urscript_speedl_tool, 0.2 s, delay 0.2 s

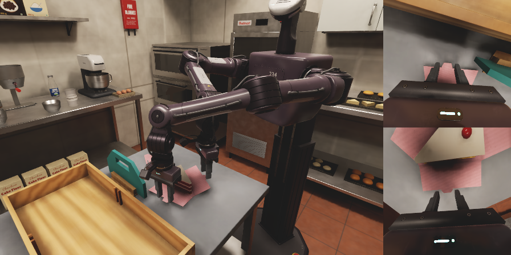R 51 496 690, 0 100 0, -33 0 95, 38. L -96 508 571, 0 100 0, -85 0 53, 37. Base. Camera 540, 0 41 91, 100 1 0

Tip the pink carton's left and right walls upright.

speedl(in_tool([-0.008, -0.003, 0.038, 0.00, 0.00, 0.00]), a=5) # right
rq_move(167) # right
speedl(in_tool([0.004, 0.006, 0.040, 0.00, 0.00, 0.00]), a=5) # left
rq_move(169) # left
set_base([0.000, 0.000, 0.00])
